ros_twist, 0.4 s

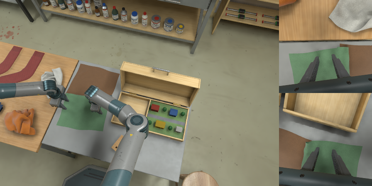R 617 9 30, 0 0 -100, -99 -12 0, 45. L 589 251 30, 0 0 -100, 99 12 0, 46. Base. Camera 268 -339 1265, 39 10 -92, 25 -97 0

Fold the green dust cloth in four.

right_twist: {linear: {x: 0.000, y: 0.001, z: -0.014}, angular: {x: 0.00, y: 0.00, z: 0.00}}
right_gripper: {position: 0.045}
left_twist: {linear: {x: 0.000, y: 0.001, z: -0.013}, angular: {x: 0.00, y: 0.00, z: 0.00}}
left_gripper: {position: 0.046}
cmd_vel: {linear: {x: 0.000, y: 0.000}, angular: {z: 0.000}}
